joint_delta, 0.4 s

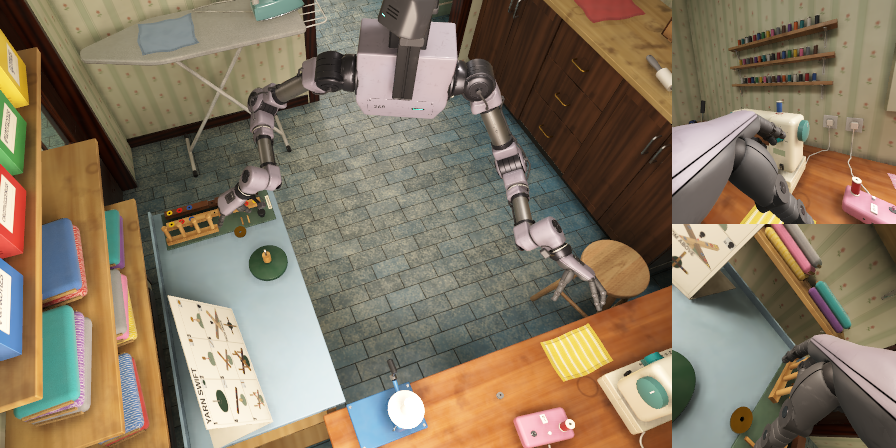R joints -26 49 113 5 -83 77, 317 -559 173, -17 -11 -98, 53 -85 0, 71, tips 15 -12 123, 26 105 124, 5 44 74, -11 40 66, -27 37 59. L joints 8 31 88 -21 -45 98, 589 559 294, 70 5 -71, -29 -89 -35, 96, tips 15 12 123, 26 -105 124, 5 -106 125, -16 -106 122, -40 -102 103. Torso joints 557. Base. Camera 1208 -73 1573, -54 -7 -84, -11 99 -1

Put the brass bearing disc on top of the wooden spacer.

R502501498500500499499t500501501i500500500m500500501r500500500l500500500 L501498500500500499500 B462573443
